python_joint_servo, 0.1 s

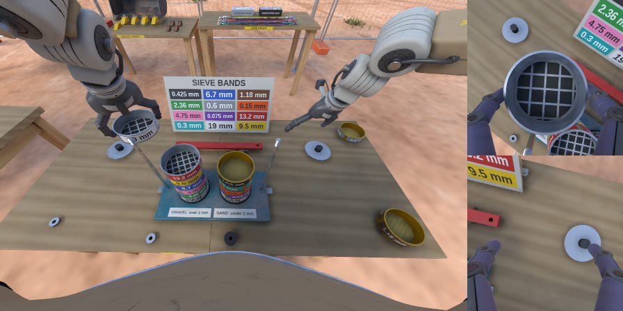R joints 116 32 -118 97 -60 2 -126, 513 -249 163, 36 6 -93, 19 -98 0, 120, tips 0 -69 146, 0 68 147. L joints 143 21 -124 119 -73 16 -55, 408 268 261, 32 26 -91, 61 -79 -1, 101, tips 0 60 147, 0 -57 147. Torso joints 469. Base. Camera 99 1 545, 59 1 -80, 2 -100 0
right.servo_j([2.032, 0.560, -2.065, 1.685, -1.050, 0.031, -2.206])
right.gripper.move(0.120)
right.move_thumb(0.000, -0.069, 0.146)
right.move_index(0.000, 0.068, 0.147)
left.servo_j([2.500, 0.360, -2.164, 2.084, -1.268, 0.286, -0.955])
left.gripper.move(0.101)
left.move_thumb(0.000, 0.060, 0.147)
left.move_index(0.000, -0.057, 0.147)
torso.move(0.469)
base.move(0.000, 0.000, 0.000)

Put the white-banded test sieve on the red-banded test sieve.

right.servo_j([1.998, 0.642, -2.112, 1.616, -0.988, -0.013, -2.295])
left.servo_j([2.535, 0.214, -2.101, 1.960, -1.274, 0.415, -0.940])
left.gripper.move(0.086)
left.move_thumb(0.000, 0.041, 0.148)
left.move_index(0.000, -0.027, 0.146)
